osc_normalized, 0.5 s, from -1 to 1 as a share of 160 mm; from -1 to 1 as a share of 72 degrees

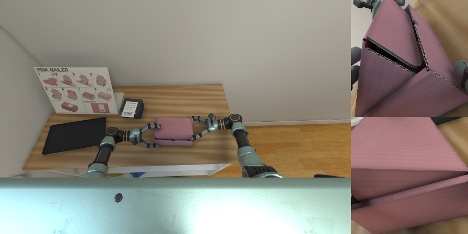R 452 -94 77, 0 96 -29, 96 -8 -26, 126, tips 0 -78 144, 12 72 147, -12 78 143. L 401 101 73, 8 -97 -22, -63 12 -77, 104, tips 0 60 146, 12 -59 147, -12 -62 146. Base. Head 0 60. Camera 120 0 770, 50 0 -86, 0 -100 0

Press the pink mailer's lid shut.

[-0.008, -0.002, 0.009, 0.000, 0.000, 0.000, -1.00, 0.000, -0.042, -0.024, 0.000, 0.070, -0.032, 0.000, 0.042, -0.017, -0.004, -0.001, -0.021, 0.002, 0.005, 0.000, -0.62, 0.000, 0.000, 0.000, 0.000, 0.000, 0.000, 0.000, 0.015, 0.002, 0.000, 0.000, 0.000, 0.000, 0.000]
